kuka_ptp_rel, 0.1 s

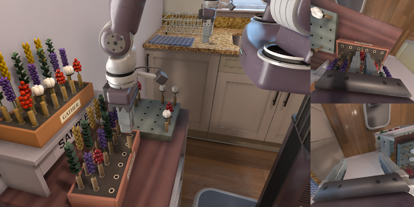R joints 27 2 37 123 0 18 -27, 284 -300 248, 0 0 -100, 0 100 0, 94. L joints 20 30 33 96 1 21 -10, 403 309 171, -1 -1 -100, -19 98 -1, 17. Torso joints 914. Base. Camera 196 694 511, 27 -80 -54, -95 -32 -1

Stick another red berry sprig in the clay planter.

R: PTP_REL {A1 0.07, A2 0.03, A3 0.01, A4 -0.03, A5 0.04, A6 0.00, A7 -0.11}
L: PTP_REL {A1 1.70, A2 0.76, A3 -0.52, A4 -1.10, A5 -0.05, A6 0.85, A7 -1.66}
L: GRIP(15.7)
